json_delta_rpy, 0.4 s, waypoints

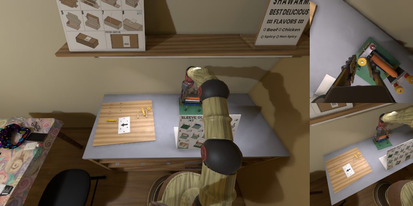R 785 102 134, 0 0 -100, 77 -64 0, 34. Base. Camera 55 210 932, 60 14 -79, 22 -98 0

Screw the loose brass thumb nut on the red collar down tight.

{"arm": {"position": {"x": 0.5, "y": -0.3, "z": -0.3}, "rotation": {"roll": 0.0, "pitch": 0.0, "yaw": -0.1}, "grip": 0.00}, "base": {"forward": 0.2, "left": 0.1, "turn_left": 0.0}}
